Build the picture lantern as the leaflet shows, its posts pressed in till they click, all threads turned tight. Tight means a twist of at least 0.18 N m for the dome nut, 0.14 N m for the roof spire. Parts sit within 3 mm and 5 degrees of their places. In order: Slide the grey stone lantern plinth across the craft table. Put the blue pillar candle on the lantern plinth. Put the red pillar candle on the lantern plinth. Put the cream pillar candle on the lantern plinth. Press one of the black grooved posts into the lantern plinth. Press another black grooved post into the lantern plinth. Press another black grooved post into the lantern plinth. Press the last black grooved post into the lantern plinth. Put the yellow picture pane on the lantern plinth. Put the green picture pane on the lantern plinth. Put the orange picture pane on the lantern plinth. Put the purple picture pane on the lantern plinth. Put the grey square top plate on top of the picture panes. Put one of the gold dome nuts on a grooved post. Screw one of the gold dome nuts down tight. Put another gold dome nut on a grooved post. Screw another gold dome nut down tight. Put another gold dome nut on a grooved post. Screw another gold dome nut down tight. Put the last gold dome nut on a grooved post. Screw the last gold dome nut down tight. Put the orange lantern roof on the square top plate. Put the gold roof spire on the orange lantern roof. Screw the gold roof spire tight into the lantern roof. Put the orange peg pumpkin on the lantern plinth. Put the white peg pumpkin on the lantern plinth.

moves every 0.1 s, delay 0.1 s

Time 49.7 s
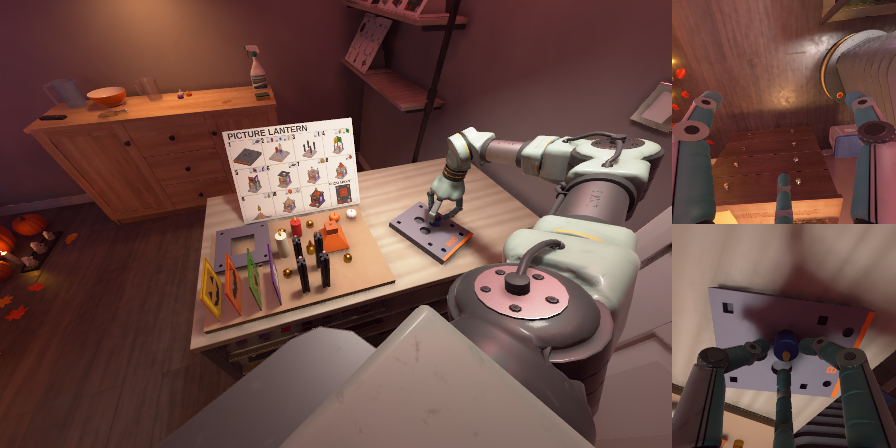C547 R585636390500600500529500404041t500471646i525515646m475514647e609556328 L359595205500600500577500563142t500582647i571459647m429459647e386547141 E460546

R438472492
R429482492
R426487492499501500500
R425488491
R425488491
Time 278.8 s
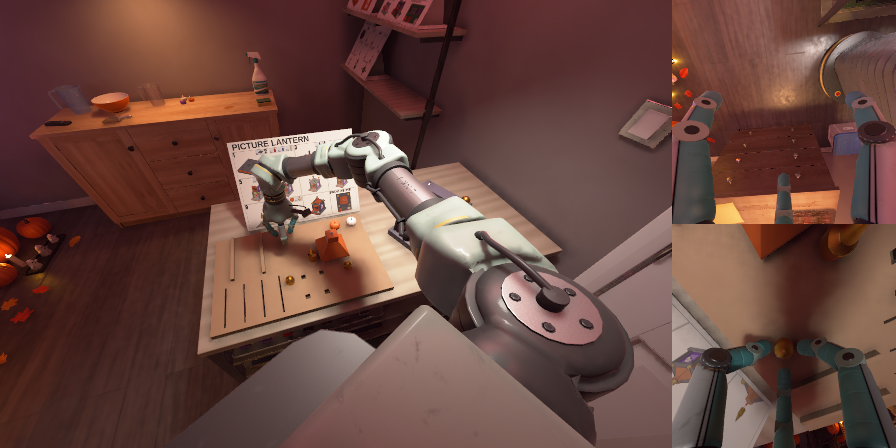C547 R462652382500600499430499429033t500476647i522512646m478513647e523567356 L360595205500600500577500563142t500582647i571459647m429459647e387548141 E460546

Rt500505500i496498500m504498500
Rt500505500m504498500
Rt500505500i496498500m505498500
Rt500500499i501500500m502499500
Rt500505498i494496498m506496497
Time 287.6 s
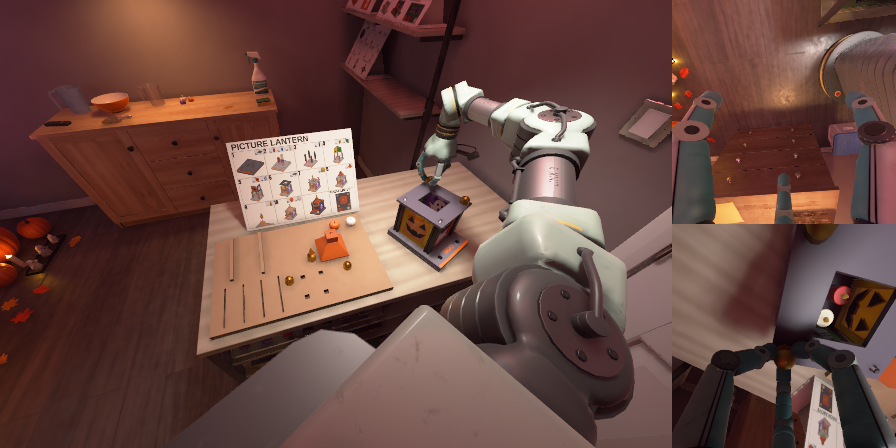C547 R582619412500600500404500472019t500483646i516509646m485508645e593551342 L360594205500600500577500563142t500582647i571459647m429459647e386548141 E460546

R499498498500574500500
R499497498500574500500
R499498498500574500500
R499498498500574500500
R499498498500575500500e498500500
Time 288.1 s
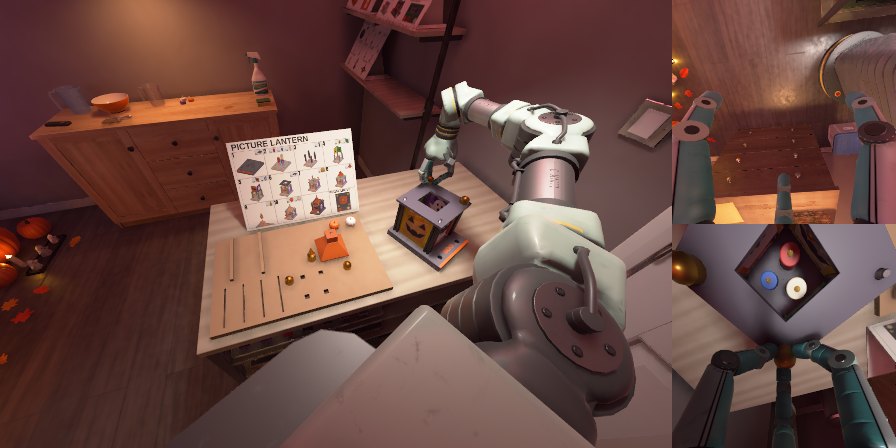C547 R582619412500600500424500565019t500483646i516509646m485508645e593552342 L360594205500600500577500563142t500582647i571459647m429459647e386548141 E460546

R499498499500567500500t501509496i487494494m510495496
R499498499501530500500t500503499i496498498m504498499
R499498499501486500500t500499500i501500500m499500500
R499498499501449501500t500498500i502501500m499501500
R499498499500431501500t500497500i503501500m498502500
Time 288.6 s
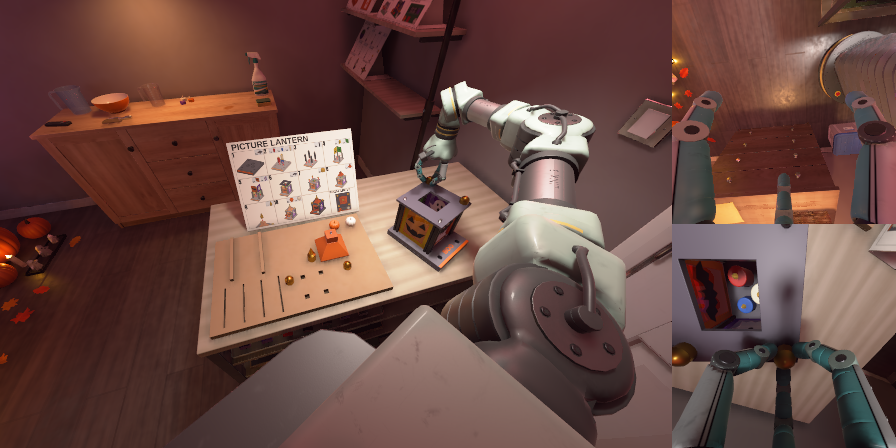C547 R582619412500600500479500598021t500483646i517510646m483508646e593552342 L360594205500600500577500563142t500582647i571459647m429459647e386548141 E460546

R500498499500425500500t500497500i503501500m499503499
R500498499500423500500i502501500e496497502
R501498499500423500500t500499499m500500499
R501498499500423500500
R501499499500423500500
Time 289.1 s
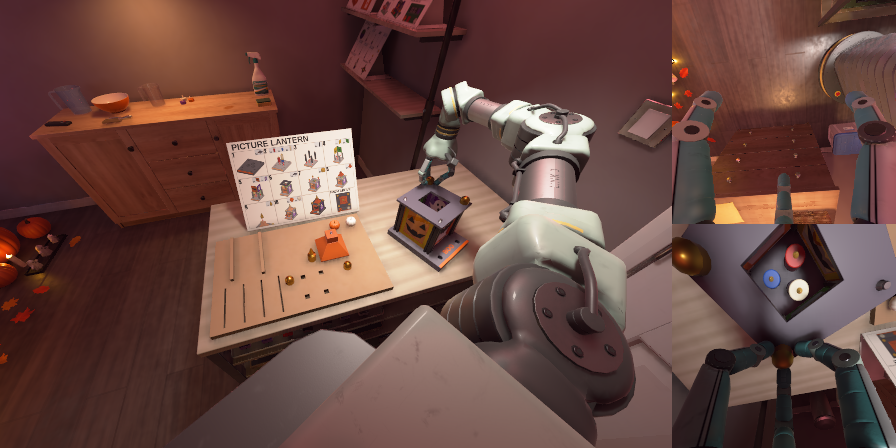C547 R581618412499600500408499539028t500478646i520511646m481511645e593552342 L360594205500600500578500563142t500582647i571459647m429459647e386548141 E460546

R500499499500423500500t500499500m499500500
R500499499500423500500t500498501m499501501
R500499499500423500500i501501501
R500498498501423500500m499501501e498495501
R500498498501423500500t500499500
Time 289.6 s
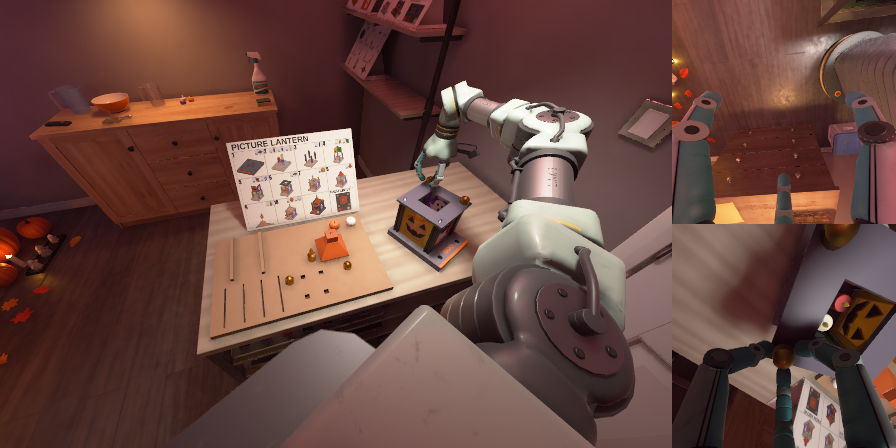C547 R581619412500600499419499442030t500477646i520511646m480511646e592552343 L360594205500600500578500563142t500582647i571459647m429459647e386548141 E460546

R500498498501423500500m499501500
R500498498500423500500
R501499499500423500500
R501498499500423500500
R501499499500423500500
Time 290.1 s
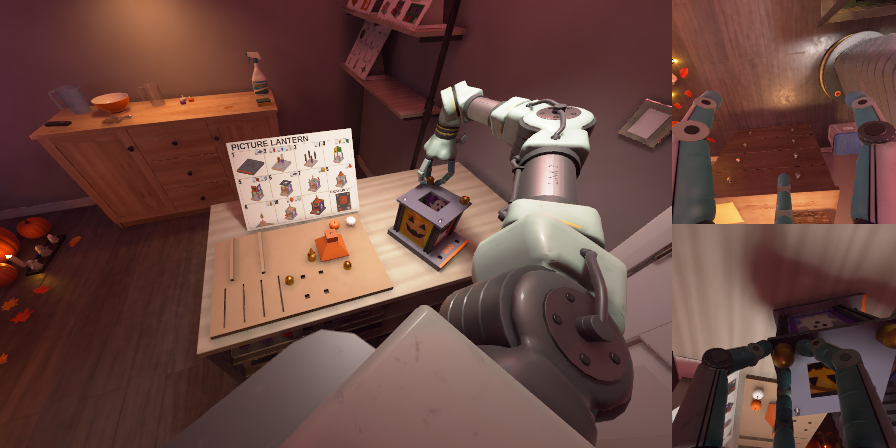C547 R581618412500600499508499400032t500476646i521512647m479512646e592550343 L360594205500600500577500563142t500582647i571459647m429459647e386548141 E460546

R500498499500423500500
R500498499500423500500
R500498499500423500500
R500498499500423500500
R500499499500423500500
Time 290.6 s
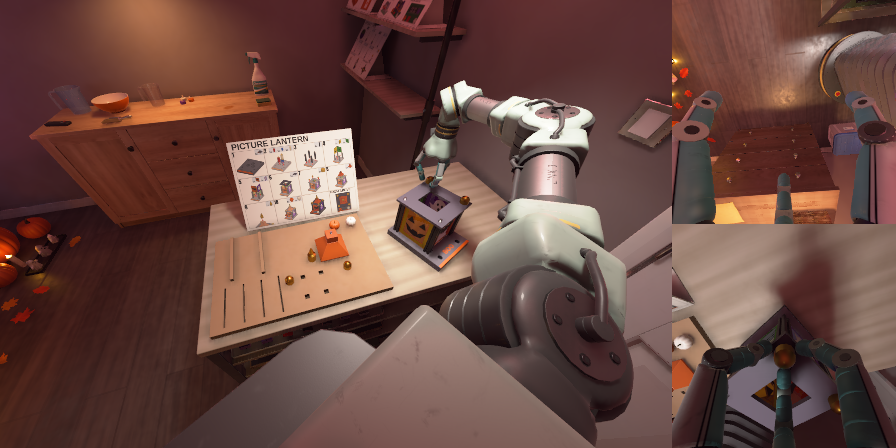C547 R581618412500600499589499455032t500476646i521512647m479512646e592550343 L360594205500600500577500563142t500582647i571459647m429459647e386548141 E460546

R501499499500423500500
R501499498500423500500t500504500i496498500m503498500
R501498498500423500500t500505500i495497500m504498500
R500498498500426500500
R500498499500445500500t500505500i495497500m504498500
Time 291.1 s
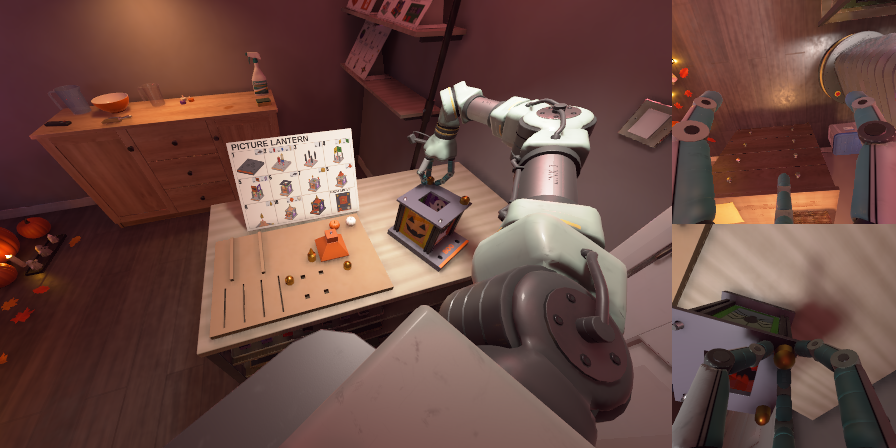C547 R581619412501600500585499553027t500479647i518511647m481511646e592550342 L360594205500600500577500563142t500582647i571459647m429459647e386548141 E460546

Rt500505500i499499499m504498500
Rt500501500i498499499m501499500
Rt500505497i492495495m507496496
Rt500509495i486491493m513494493
Ri487492494m512495494
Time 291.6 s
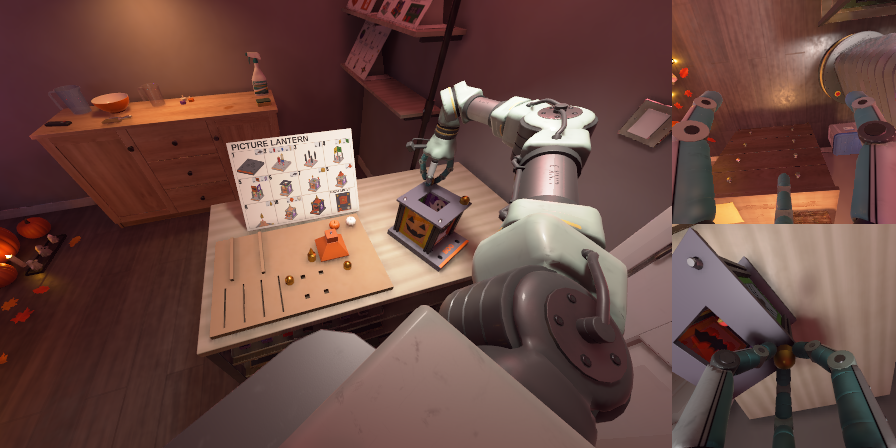C547 R581618412501600500551499586022t500482647i516510647m483509647e592550342 L360594205500600500577500563142t500582647i571459647m429459647e386548141 E460546

R500498499500504501500t500508496
R500498499500523500500
R500498499500545500500i488492493m512496494
R500497499500564500500t500509496m512495494
R500497499500574500500i487493493m512495494
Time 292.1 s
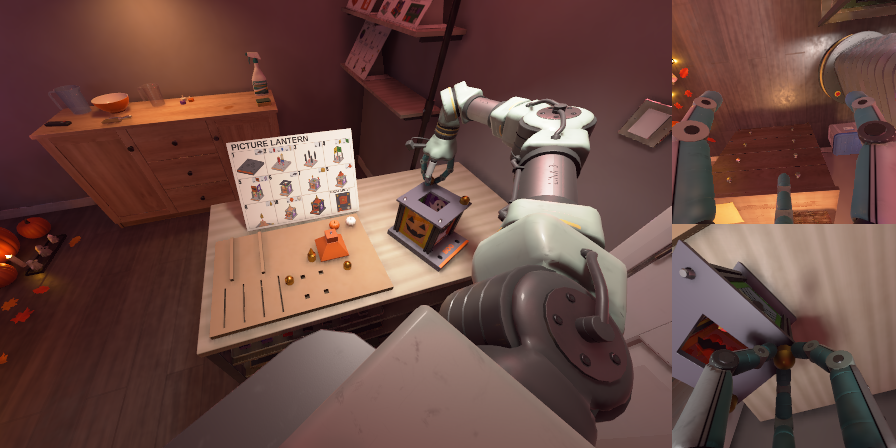C547 R581619412501600500565500576020t500482646i515509647m484509646e592550343 L360594205500600500578500563142t500582647i571459647m429459647e386548141 E460546

R500497499501577500500t500510496i486493493m513494494
R500497499501578500500t500511495i484492492m515493493
R500497498501578500500t500512494i483491491m516493492e498497502
R501497498500579500500
R501497499500579500500
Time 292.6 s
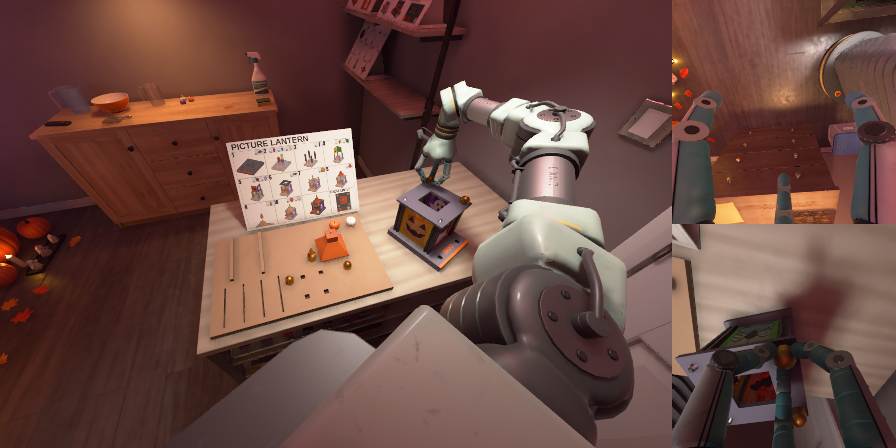C547 R581619412501600500599499486019t500483646i515509647m484509646e592551342 L360594205500600500577500563142t500582647i571459647m429459647e386548141 E460546

R500497499500579500500
R500497498500578500500
R500497498500578500500
R500497498500578500500
R500497498500579500500
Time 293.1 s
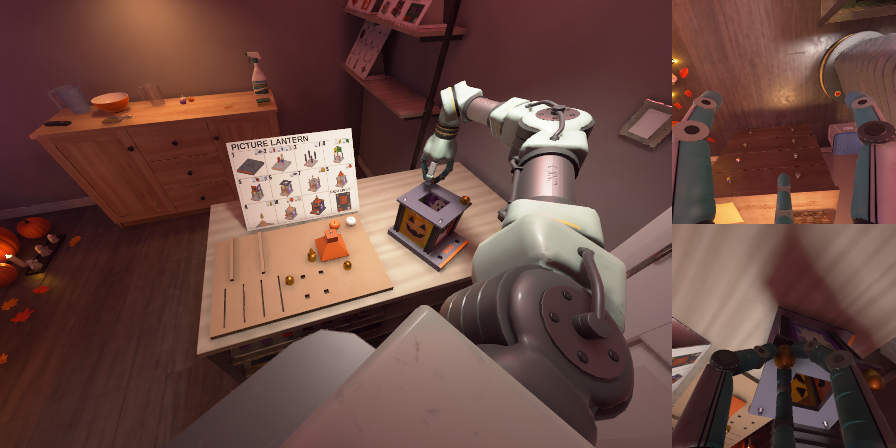C547 R581619412500600499538499408019t500483646i516508647m485509646e592551342 L360594205500600500577500563142t500582647i571459647m429459647e386548141 E460546

R500497498500579500500
R500497498500579500500
R500497498500578500500
R500497498500578500500
R500497498500578500500
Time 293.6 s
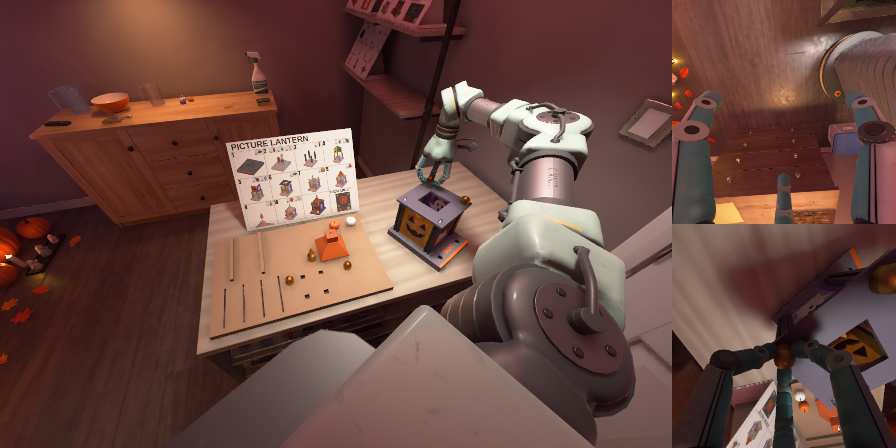C547 R582619412500600499439499421019t500483646i516508647m485509646e592552342 L360594205500600500577500563142t500582647i571459647m429459647e386548141 E460546

R500497498500579500500t500511495i482492491
R500497498500579500500
R499497498500579500500e498499501
R499497498500578500500
R499497498500571500500t500508496i486494493m511494494
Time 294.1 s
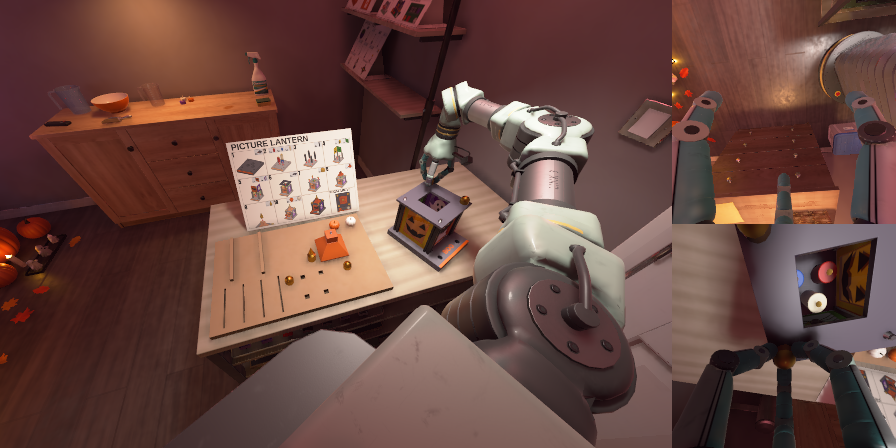C547 R582619412499600500401499513019t500483646i516509647m485509646e593553342 L360594205500600500577500563142t500582647i571459647m429459647e386548141 E460546

R499497499500532500500t500503499i495498498m504498498
R500497499500487500500t500499500i501500500m500501500
R500497499500449500500t500498500i502501500m499502500
R500497499501430500500t500497500i503502500m498502500
R500498498501424500500t500497500i503502500m497502500
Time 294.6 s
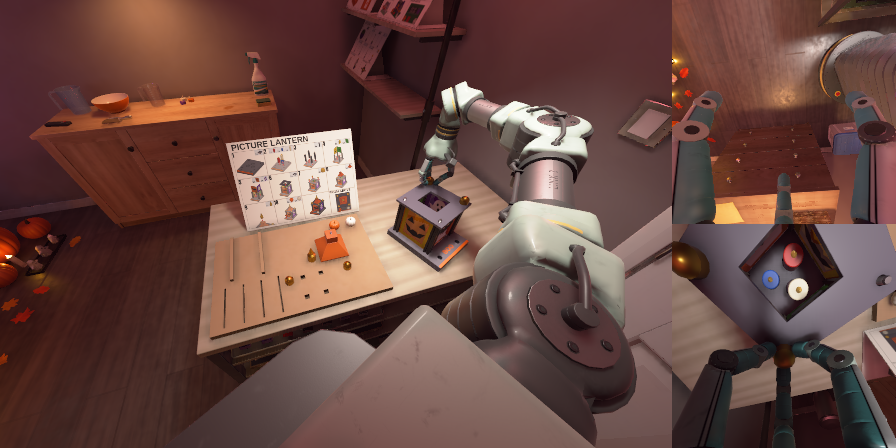C547 R581619412499600500411499545023t500481647i517510647m483510646e592553342 L360595205500600500577500563142t500582647i571459647m429459647e386548141 E460546

R501498498501422500500
R501499498500422500500t500499499m499501500
R501499499500422500500i502501500m499500500e495496502
R500499499500422500500t500499500m499500500
R500498499500421500500i501501499
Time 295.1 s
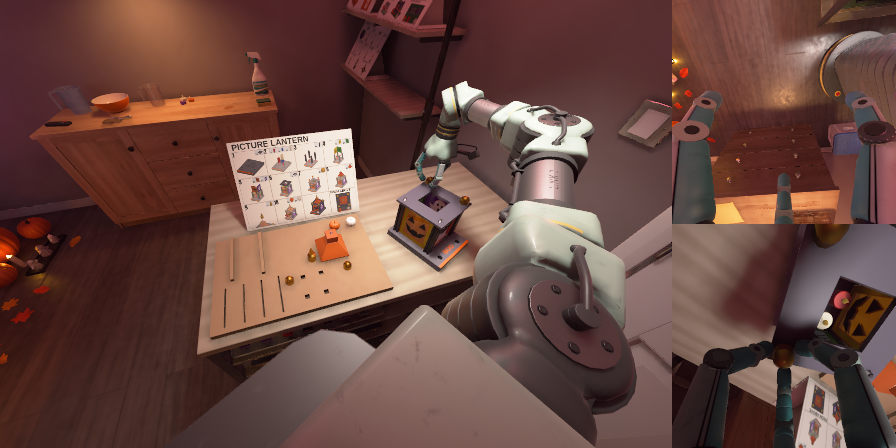C547 R582619412499600500415499447029t500478646i520511647m481512646e593553342 L360595205500600500578500563142t500582647i571459647m429459647e386548141 E460546

R500498499500421500500t500499501
R500498499500421500500
R500498499501422500500
R500498499501422500500
R500498498501422500500
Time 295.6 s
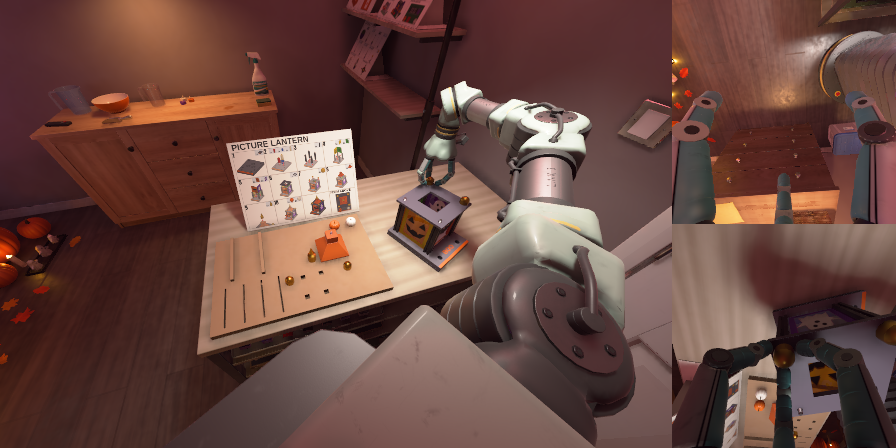C547 R581619412500600499504499400032t500476647i521512646m480511646e592552343 L360595205500600500577500563142t500582647i571459647m429459647e386548141 E460546

R500499498500422500500
R500499498500422500500
R501499499500422500500e496495502
R500498499500421500500
R500498499500421500500
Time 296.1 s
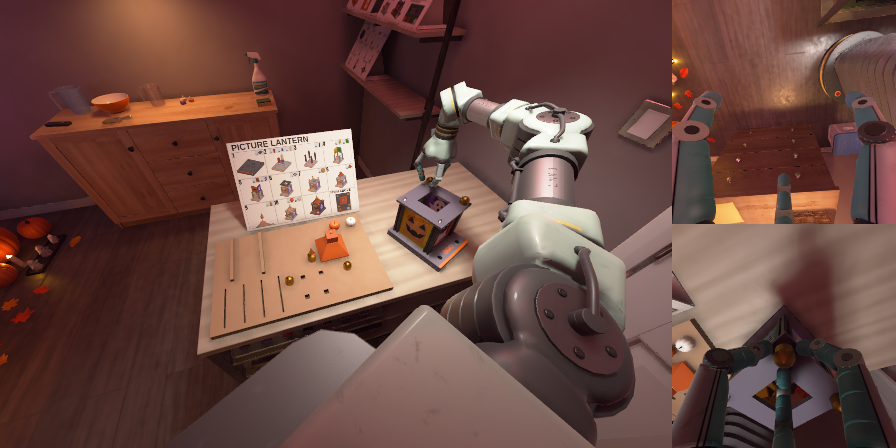C547 R581619412500600500588499452032t500476647i521512646m480511646e592552343 L360595205500600500577500563142t500582647i571459647m429459647e386548141 E460546

R500498499500421500500
R501498499500422500500t500505500i497498500m503498500
R501498499500422500500i492495500m504498500
R501498499500426500500t500505500
R500499499500445500500t500505500i496498500m504498500
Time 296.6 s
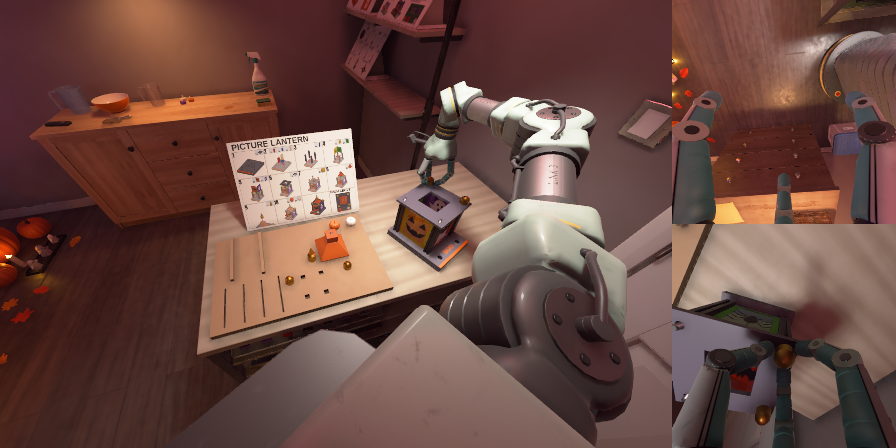C547 R581619412501600500585499552026t500480647i519511646m481510646e592550343 L360595205500600500577500563142t500582647i571459647m429459647e386548141 E460546

R500499498500467500500t500501500i499500500m501500500
Rt500506497i494496497m507497497
Rt500509495i489492494m512494494
R500498499t500510495i488491493m512494494
Rt500508496
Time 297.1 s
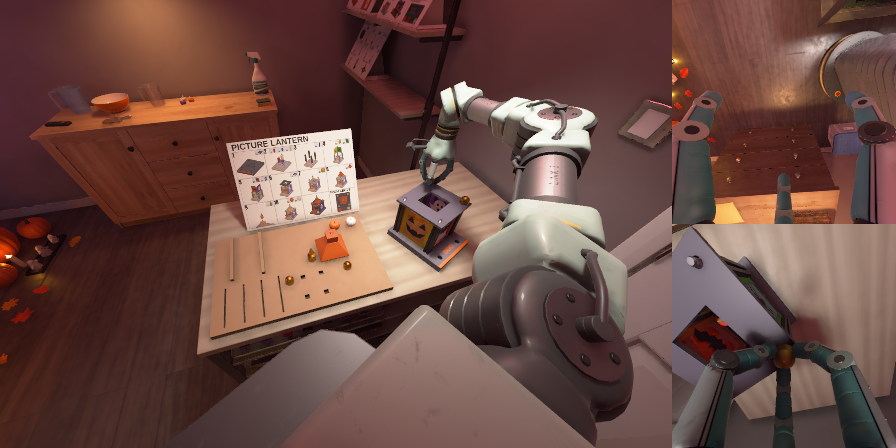C547 R581619412501600500550499586021t500482646i516510647m483509646e592550342 L360595205500600500577500563142t500582647i571459647m429459647e386548141 E460546

R500497499500504500500i489492494
R500497499500524500500m511496495
R500497499500546500500
R500497499500565500500
R500497499501574500500
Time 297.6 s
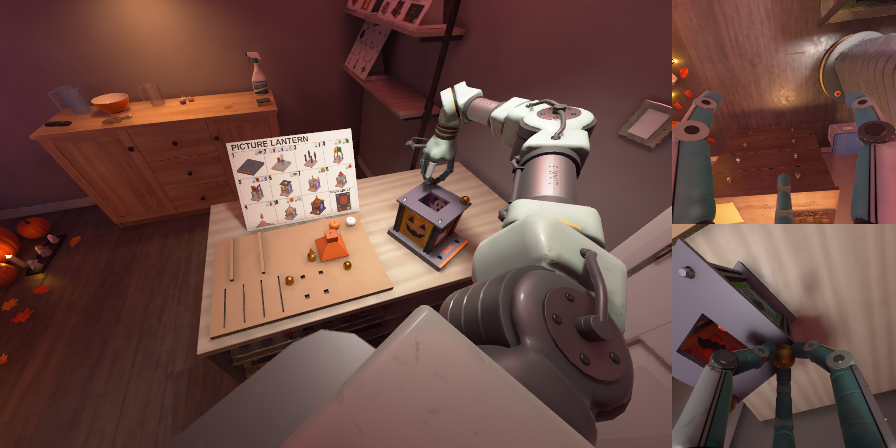C547 R581619412501600500565500576020t500482646i516508646m484509646e592550342 L360594205500600500578500563142t500582647i571459647m429459647e386548141 E460546

R500497499501577500500t500509496i487493493m511495495
R500497499501578500500t500511495i485493492m512494494
R500497499500578500500t500512495i484492491m514493493e496498501
R500497499500578500500t500512494i483491490m515492492
R500497499500578500500
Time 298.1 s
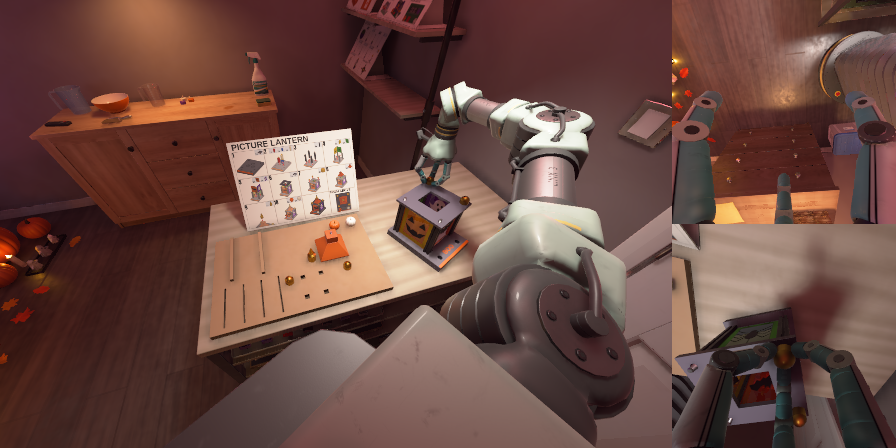C547 R581619412500600500599499486020t500483646i516509646m484509646e592551342 L360594205500600500577500563142t500582647i571459647m429459647e386548141 E460546

R500497499500579500500
R500496498500579500500
R500496498500579500500
R500496498500578500500
R500496498500578499500
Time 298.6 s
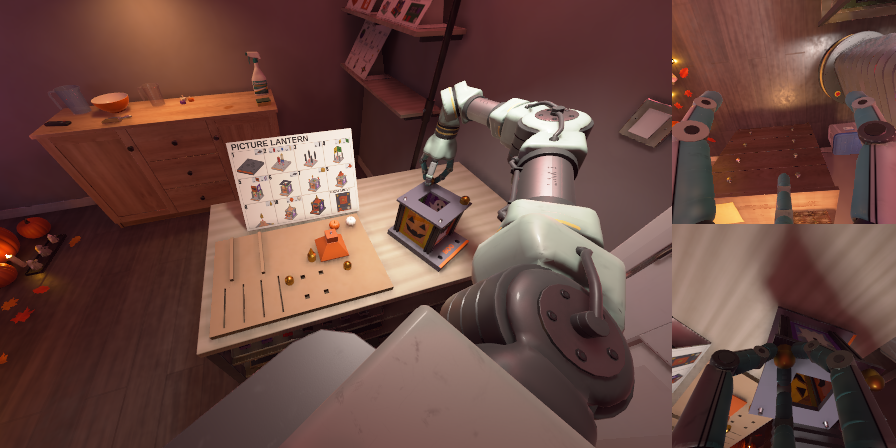C547 R581619411500600499538499407019t500483646i516509646m485509646e592551342 L360594205500600500577500563142t500582647i571459647m429459647e386548141 E460546

R500497498500578499500
R500496498500579500500
R500496498500579500500
R500496498500579500500e498498500
R500496498500578500500
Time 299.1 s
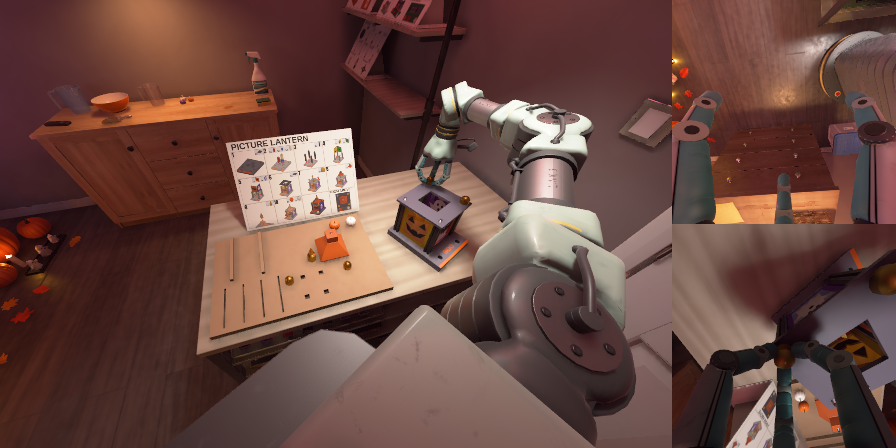C547 R582619412499600499439499421019t500483646i516509646m485509646e592552342 L360594205500600500578500563142t500582647i571459647m429459647e386548141 E460546

R500496498500578500500
R500497498500578500500
R499497498500579500500
R499497498500579500500
R499496498500571500500t500509496i487493493m511494494
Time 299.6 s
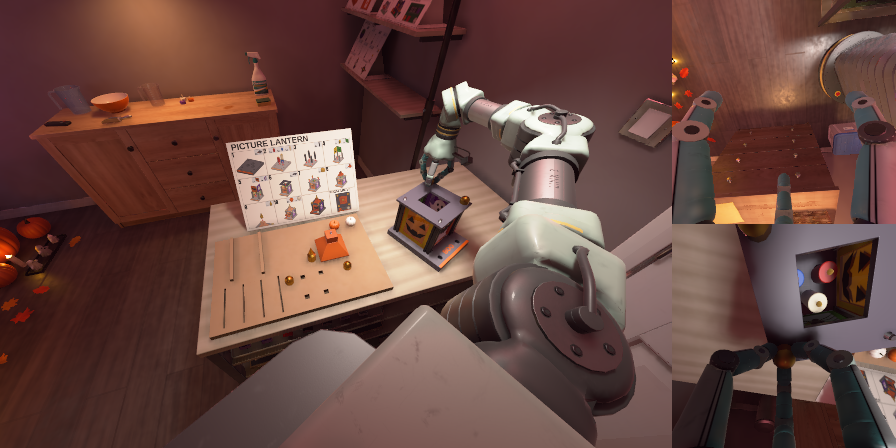C547 R582619412499600500401499513019t500483646i516509646m485509646e593552342 L360594205500600500577500563142t500582647i571459647m429459647e386548141 E460546

R500496498500532500500t500503499i495498498m504498498
R500496498500487500500t500499500i501500500m499501500
R500497498500449500500t500498500i502501500m498501500
R500497498500430500500t500497500i503501500m498502500
R500498499500424500500t500497500i503501500m498502500
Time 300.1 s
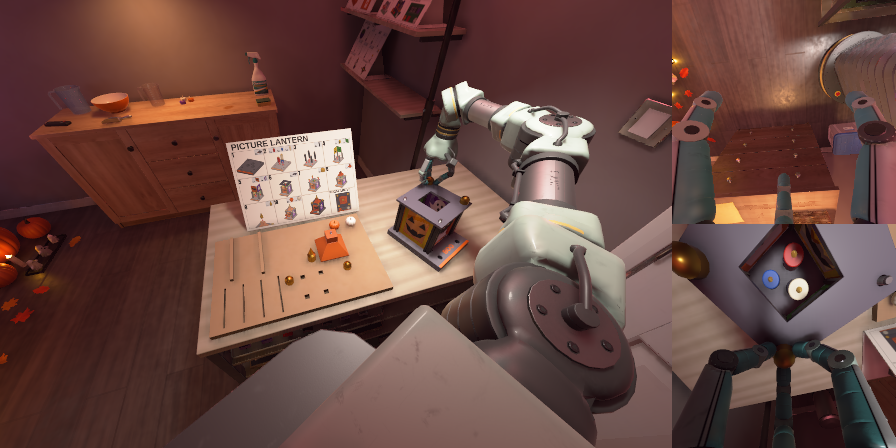C547 R581619412499600500410499545024t500481647i517510647m482510646e593553342 L360594205500600500577500563142t500582647i571459647m429459647e386548141 E460546

R500498499500422500500i502501500e496495502 Le499502502
R500499499500422500500i502501500
R500499499501422500500t500499500i501501500
R500499499500422500500t500499500i501501500m499500500
R500498499500421500500
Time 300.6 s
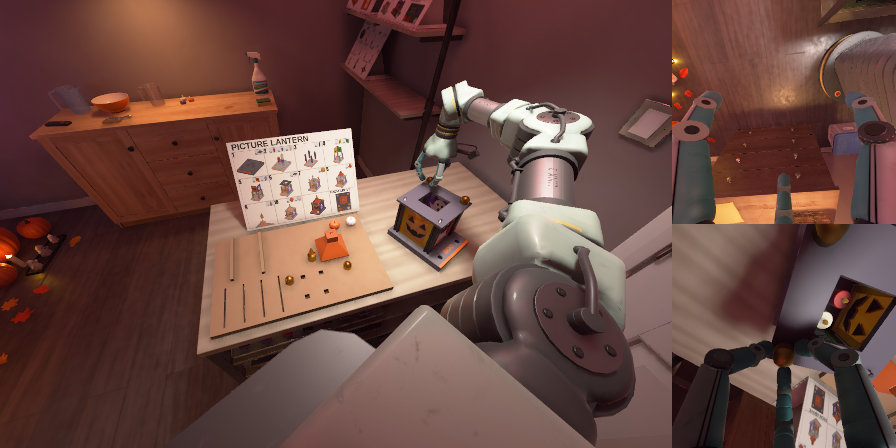C547 R581618412499600500415499447029t500478647i520511647m481511646e592552343 L360594205500600500577500563142t500582647i571459647m429459647e386548141 E460546

R501498499500421500500t500499500
R500498499500421500500m499501500
R500498498500422500500
R500498498500422500500
R500498498500422500500
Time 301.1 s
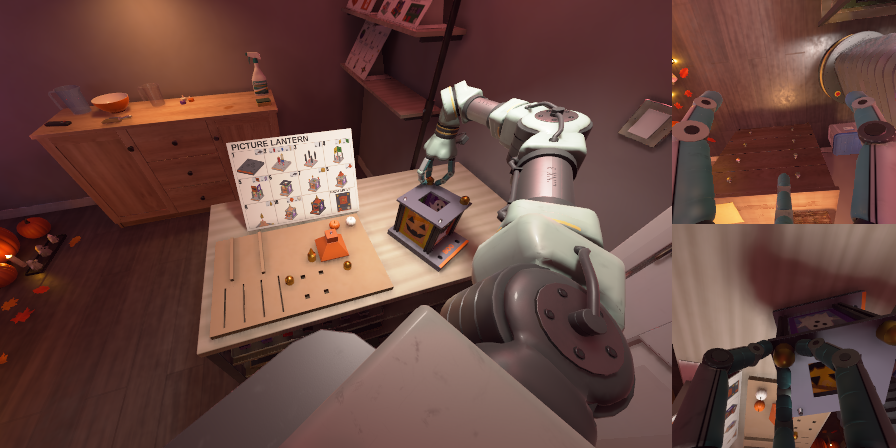C547 R581618412500600499504499400031t500476647i521512647m480512646e592552343 L360594205500600500578500563142t500582647i571459647m429459647e386548141 E460546

R501499499500422500500
R501499499500422500500
R501499499500422501500e498497500
R500498499500421501500
R500498499500421501500
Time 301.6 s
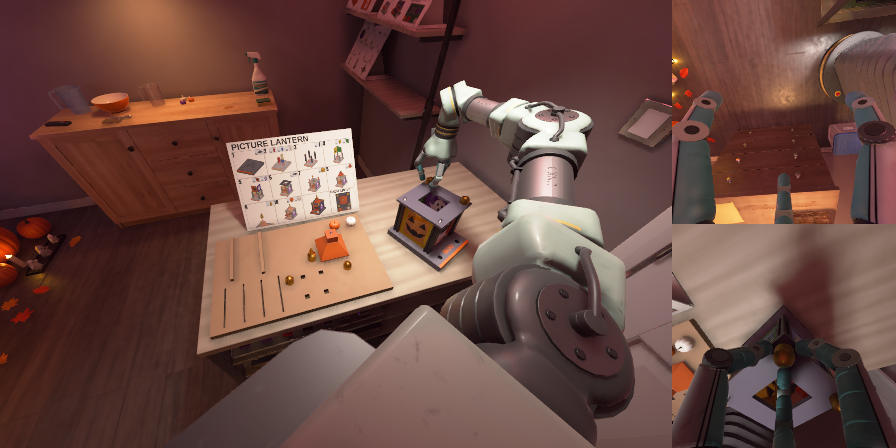C547 R582619412501600499588499453032t500476647i521512647m479512646e592551343 L360594205500600500577500563142t500582647i571459647m429459647e386548141 E460546

R500498499500421500500
R500499498500422500500t500504500i496498500m503498500
R500498498500422500500t500505500i495498500m504498500
R500498498500426500500t500505500i495498500m504498500
R501498499500445500500t500505500i495497500m504498500
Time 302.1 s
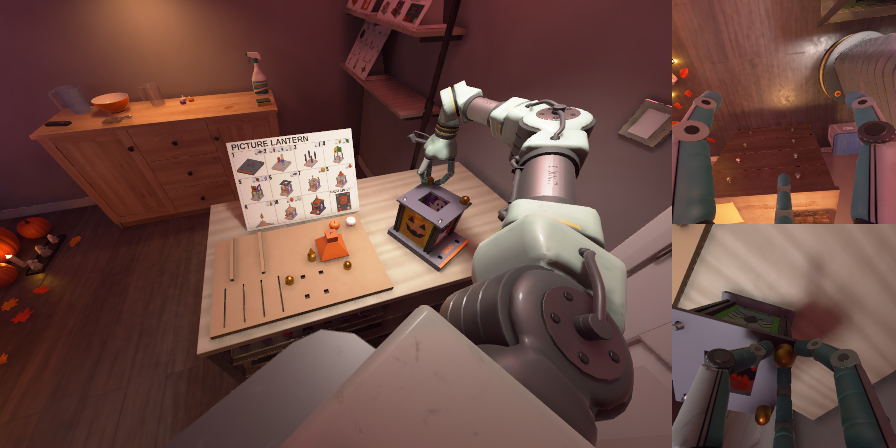C547 R581619412501600500585500552027t500479647i518510647m481511646e592551343 L360594205500600500577500563142t500582647i571459647m429459647e386548141 E460546

R501499499500467500500t500501500i499499500m504497500
Rt500504498i494496497m505497498
Rt500509495i488492493m511494494
Rt500514493i483489490m516492491
hold
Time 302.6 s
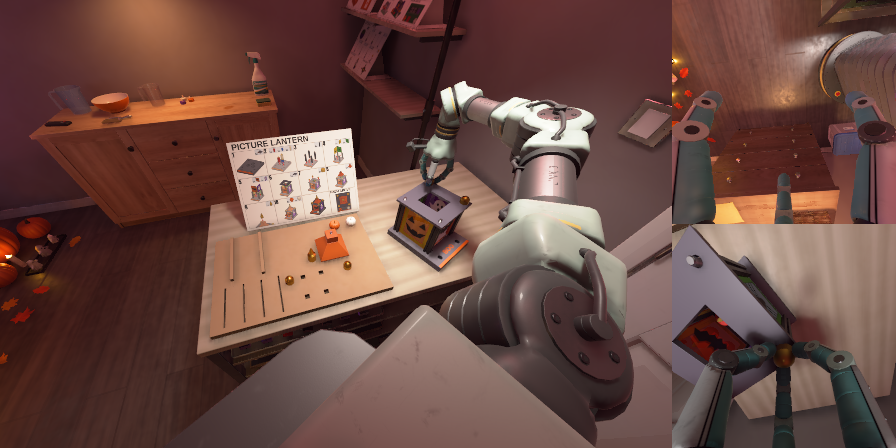C547 R582619412501600500550500586021t500482646i516510647m483509646e592551342 L360594205500600500577500563142t500582647i571459647m429459647e386548141 E460546

R500497499501504500500m515493492
R500497499501524500500
R500497499501546500500e498498501
R500497499500565501500
R500497499500574501500
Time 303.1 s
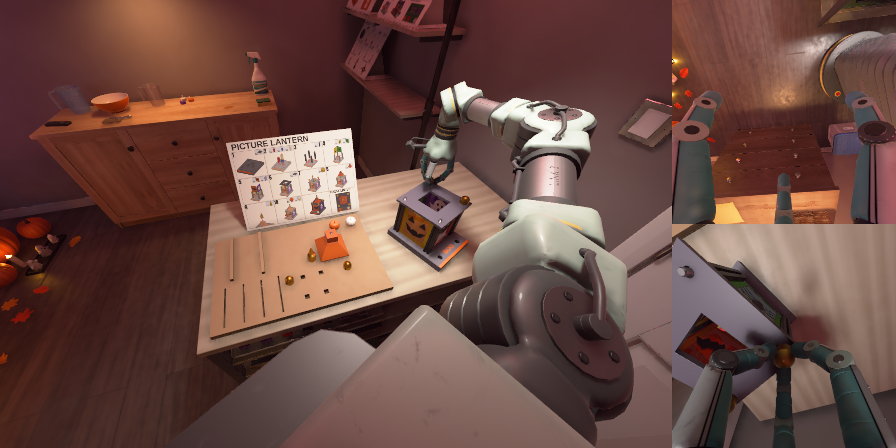C547 R582619412501600500565499576020t500482646i516508647m485509646e592551342 L360594205500600500578500563142t500582647i571459647m429459647e386548141 E460546

R500497499500577500500
R500497499500578500500
R500497499500578500500
R500497499501578500500
R500497499500578500500
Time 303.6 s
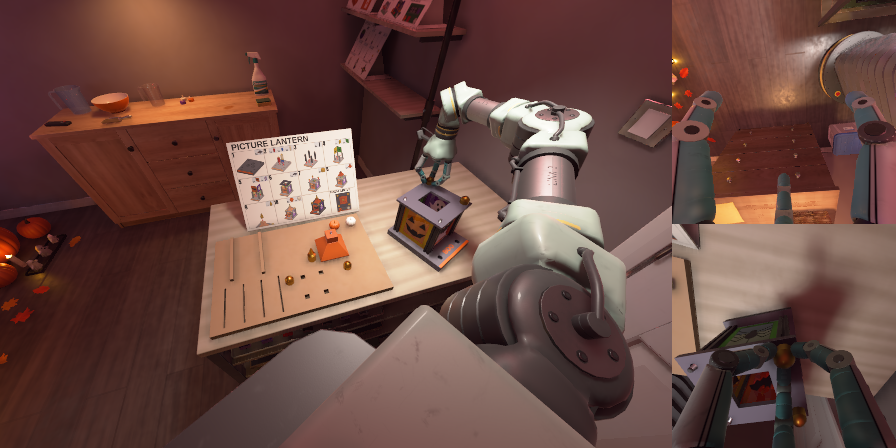C547 R582619412500600499599500486020t500482646i516508647m485509646e592551343 L360594205500600500577500563142t500582647i571459647m429459647e386548141 E460546

R500497499500579499500e497498500
R500497499500579500500
R500497499500579500500
R500497499500578500500
R500497498500578500500
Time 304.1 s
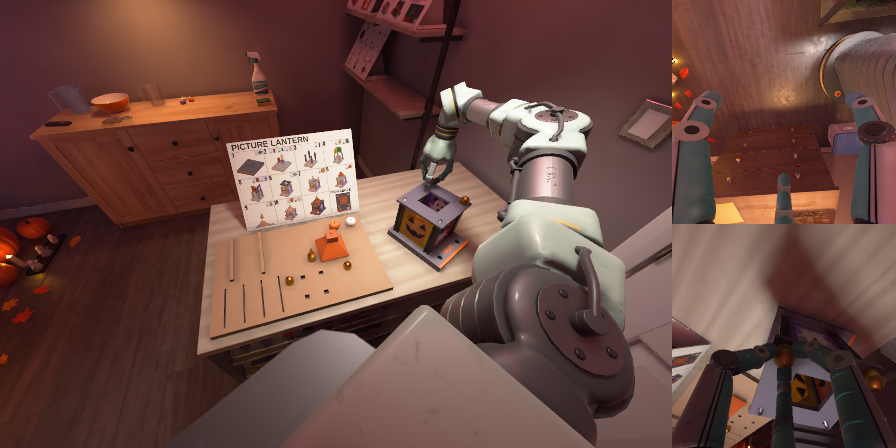C547 R581619412500600499538499407019t500483646i516509647m485509646e592552343 L360595205500600500577500563142t500582647i571459647m429459647e386548141 E460546

R500497498500578499500
R500497498500579500500
R500497498500579500500
R500497498500579500500
R500497498500578500500
